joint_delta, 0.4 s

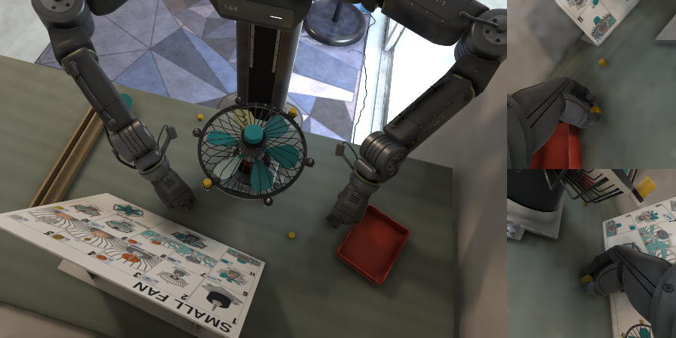R joints 88 31 -109 83 99 -34 -12, 582 -54 14, 0 0 -100, 52 86 0, 8, tips 12 28 105, 20 49 105, 6 48 106, -8 36 47, -18 35 43. L joints 97 69 -120 107 61 -35 40, 527 307 14, 0 0 -100, -97 26 0, 8, tips 13 -28 105, 20 -49 106, 5 -48 105, -9 -36 47, -18 -35 42. Torso joints 646. Base. Camera 793 144 732, -42 -7 -90, -25 97 4

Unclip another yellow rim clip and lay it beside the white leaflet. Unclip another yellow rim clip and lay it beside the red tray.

R500500500500500500500504t500497500i500503500m500502500r500500500l500500500 L500500500500500500500504t500503500i499497500m500497500r500500500l501501501 B500500500
